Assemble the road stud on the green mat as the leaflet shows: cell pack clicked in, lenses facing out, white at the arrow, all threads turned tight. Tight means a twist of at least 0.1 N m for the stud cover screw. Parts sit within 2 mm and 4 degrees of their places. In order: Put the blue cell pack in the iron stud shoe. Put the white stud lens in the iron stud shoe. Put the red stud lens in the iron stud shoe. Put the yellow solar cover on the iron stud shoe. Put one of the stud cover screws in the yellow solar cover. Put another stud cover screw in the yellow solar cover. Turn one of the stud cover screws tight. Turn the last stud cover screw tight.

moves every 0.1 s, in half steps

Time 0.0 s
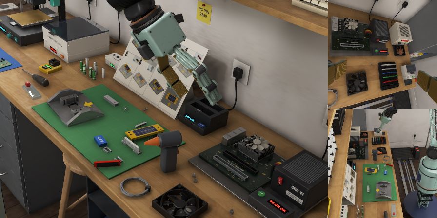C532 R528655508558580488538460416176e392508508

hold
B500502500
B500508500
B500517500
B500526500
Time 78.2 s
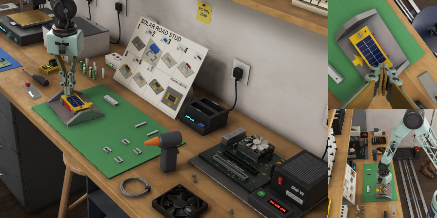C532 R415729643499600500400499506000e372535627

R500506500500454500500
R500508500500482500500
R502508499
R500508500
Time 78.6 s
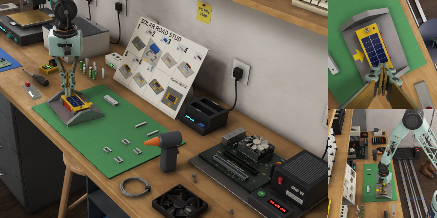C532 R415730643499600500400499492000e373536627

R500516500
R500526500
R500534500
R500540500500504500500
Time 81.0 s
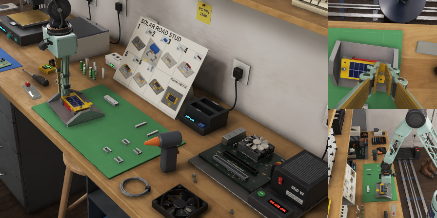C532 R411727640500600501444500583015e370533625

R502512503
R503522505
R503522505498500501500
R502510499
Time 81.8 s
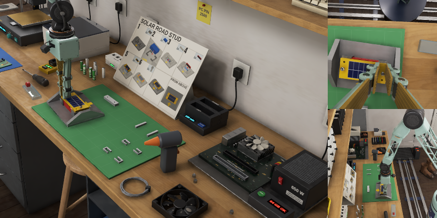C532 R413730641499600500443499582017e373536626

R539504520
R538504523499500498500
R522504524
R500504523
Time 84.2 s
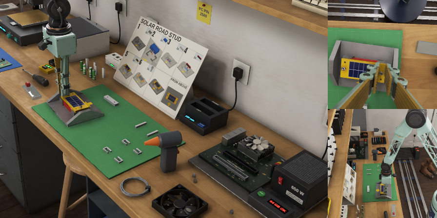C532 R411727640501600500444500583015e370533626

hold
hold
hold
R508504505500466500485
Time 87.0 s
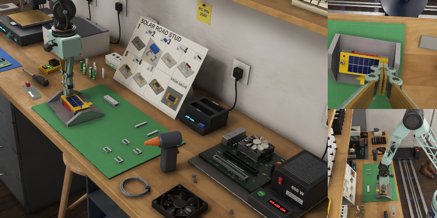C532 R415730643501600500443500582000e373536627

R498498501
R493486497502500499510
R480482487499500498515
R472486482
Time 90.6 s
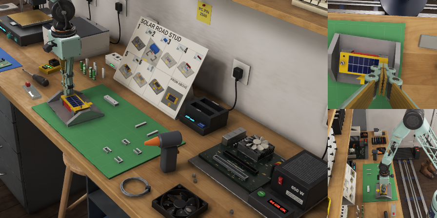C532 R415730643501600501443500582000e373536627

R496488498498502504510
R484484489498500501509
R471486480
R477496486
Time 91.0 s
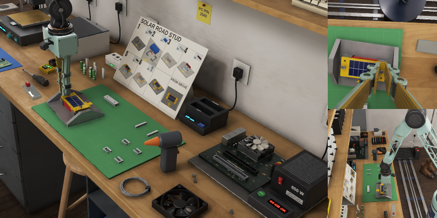C532 R412728641500600500444500583014e370534625

hold
hold
R500502500
R503510501
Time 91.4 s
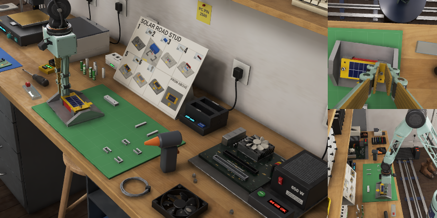C532 R411728640500600500444500583015e370533625

R504520502498502501500
R504520502
R503512501
R504502495
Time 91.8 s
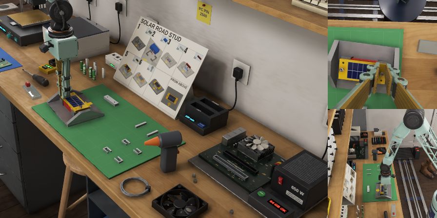C532 R412730641500600500444500583015e373535627

R509502492
R519502500
R531504511500500500500
R541504519
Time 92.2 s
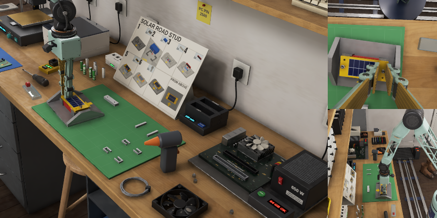C532 R415730642498600500444499583017e374536626

R539504520
R521504522
R502504522
R482504509
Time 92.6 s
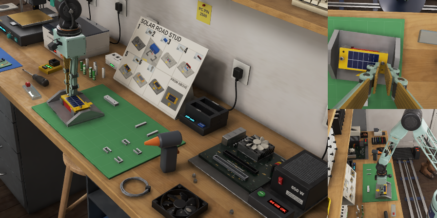C532 R418730645499600499444500583015e375537629

R471504492
R462504481
R462504477
R479504473
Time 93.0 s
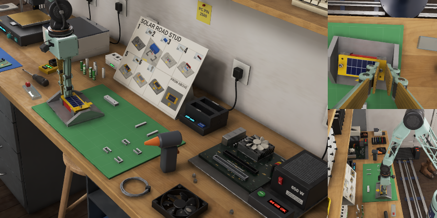C532 R412730642502600500444501583016e372535628

R498504475
R517504489
R530504510
R541504519
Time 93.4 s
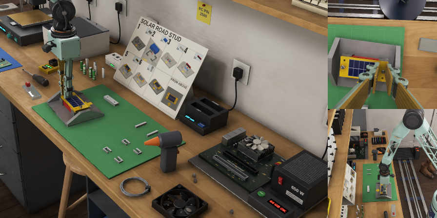C532 R414730642499600500444499583017e374536626

R540504522
R523504526
R502504522
R481504507
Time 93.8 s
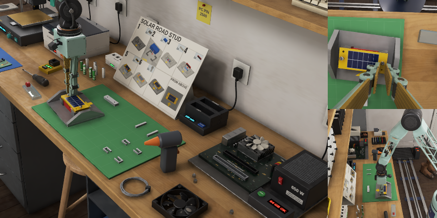C532 R418730646499600499444500583017e375538629

R470504490
R462504481
R463500478
R473490479
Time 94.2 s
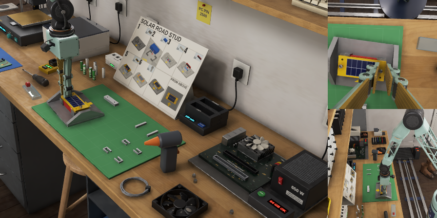C532 R413730643501600499444501583017e372535628

R487480482
R498482489
R500492496
hold
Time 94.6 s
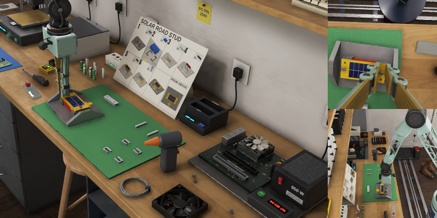C532 R411727640500600500444500583015e370533625

R500500500
hold
hold
R509504506500464500485
R516508511500430500500
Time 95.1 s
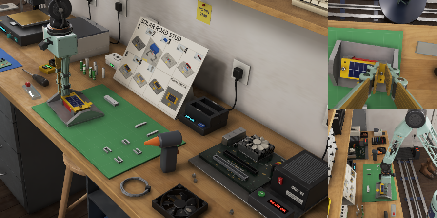C532 R411728641500600500437500578014e370534626

R520508513500414500500
R516504511500414500500
R510502508502412499500
R505502504502414499500
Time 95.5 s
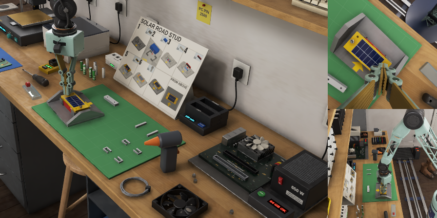C532 R415729643499600500404500527000e372535627

R502502499502426499500
R500504500500456500500
R500508500
R501508502
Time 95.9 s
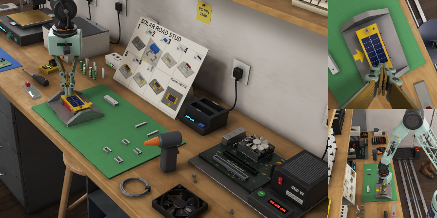C532 R415730643499600500400499491000e373536627

R500510500
R500516500
R500526500
R500534500
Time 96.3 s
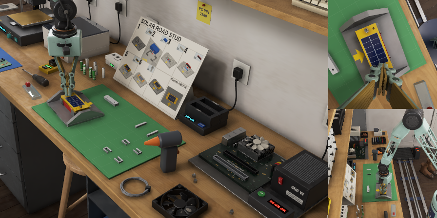C532 R415730643500600500400500492000e374536628

R500540500500504500500
R500544500500514500500
R500548500500532500500
R500548500501558502500
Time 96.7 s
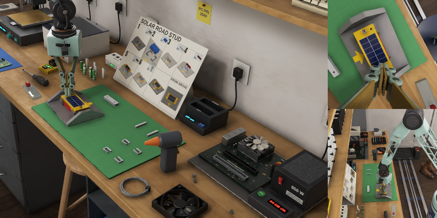C532 R415730643501600500400501498000e374536628

R500548500499580503500
R500548500499590503500
R500548500498590501500
R500548500500590500500
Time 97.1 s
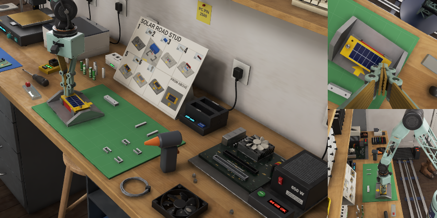C532 R415730643500600500417500556000e374536628

R500544500502580499500
R500532500498548501500
R500516500498518501500
R500500500
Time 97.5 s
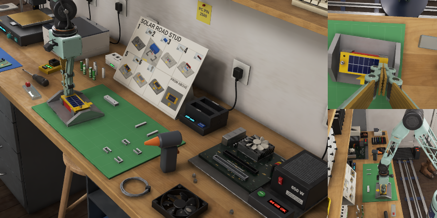C532 R415730643500600499443501582000e373536628

R493488497503502501510
R481484488502502499509
R472486482
R480494487
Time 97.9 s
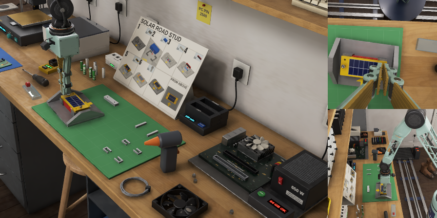C532 R412727641500600501444499583010e370534625

hold
R500500500498500501500
hold
hold
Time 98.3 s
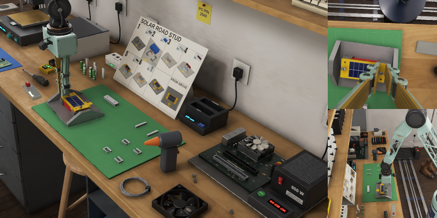C532 R411727640500600501444500583015e370533625

R508506505500464500485
R515510509500430500500
R519510512500414500500
R516506511499414498500
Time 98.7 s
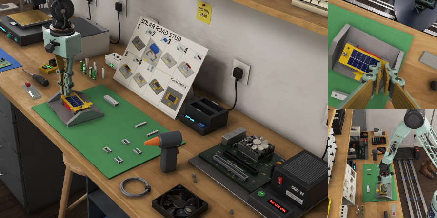C532 R413729642500600500416499555000e372535626

R510502508499414498500
R506502506500412500500
R503504501500426500500
R500506500502458499500
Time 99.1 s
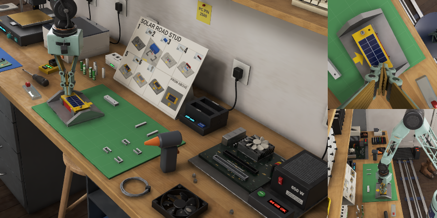C532 R415729643500600500400500498000e373536627

R500508500
R500508500
R500510500
R500518500
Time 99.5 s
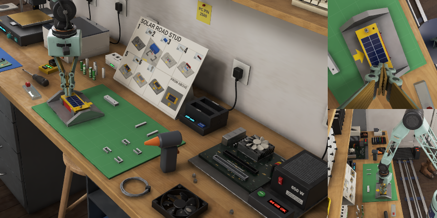C532 R415730643500600500400500492000e373536627

R500528500
R500536500
R500542500498506501500
R500546500498516501500
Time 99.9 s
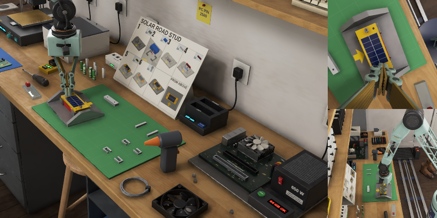C532 R415730643501600500400501493000e374536628

R500548500500534500500
R500548500503558501500
R500550500501578502500
R500550500495586503500
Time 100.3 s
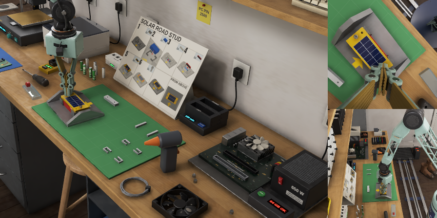C532 R415730643500600501404500528000e374536627

R500550500498586501500
R498550501504586500500
R500546500503582501500
R500534500497552502500
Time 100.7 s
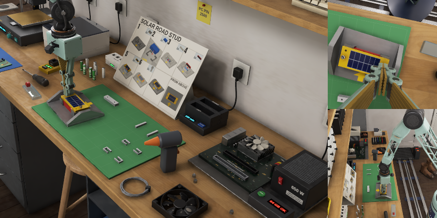C532 R415730643501600502436499577000e374536627

R500520500496520500500
R498504501502504499500
R494490499503502501510
R483484487499502503509
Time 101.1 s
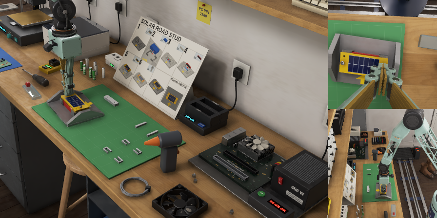C532 R415729643501600500443500582000e372535627

R471484480
R479494485
hold
hold
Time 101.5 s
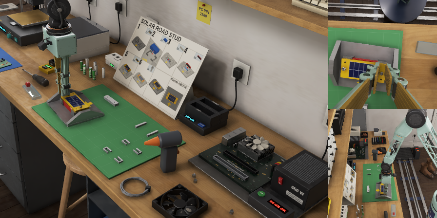C532 R411727640501600500443500582015e370533625

hold
R517500478
R534498453
R551496430
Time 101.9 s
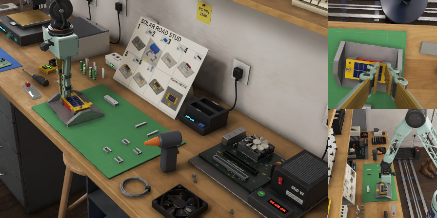C532 R414727636500600500443500582015e371533622

R555496425
R553496427
R548500434
R531512455
